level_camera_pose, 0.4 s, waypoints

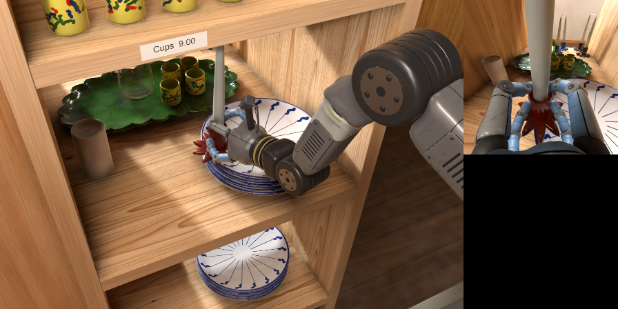R -23 597 719, -61 24 76, 66 69 30, 36, tips 0 -20 121, 19 0 121, 0 30 123, -30 0 123. Camera 745, 0 68 73, 100 0 0
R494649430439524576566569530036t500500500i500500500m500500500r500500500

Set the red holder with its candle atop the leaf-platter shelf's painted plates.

R510650441449525582569569521021t500513493i480503489m497467482r533503483
